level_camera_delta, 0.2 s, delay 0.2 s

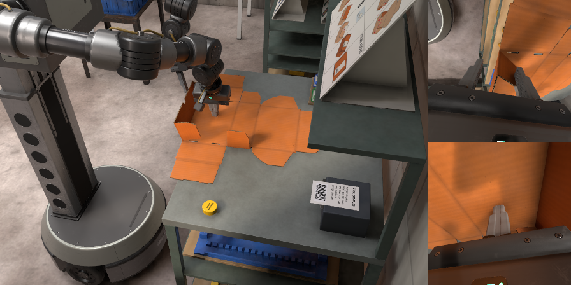R -35 889 1121, 6 97 25, -98 0 21, 0. L -101 851 1214, 23 94 -26, 93 -29 -21, 61. Base. Camera 1725, -3 67 74, 100 4 0

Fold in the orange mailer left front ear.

R500517500500500501501 L488506474500500500460 B500500500
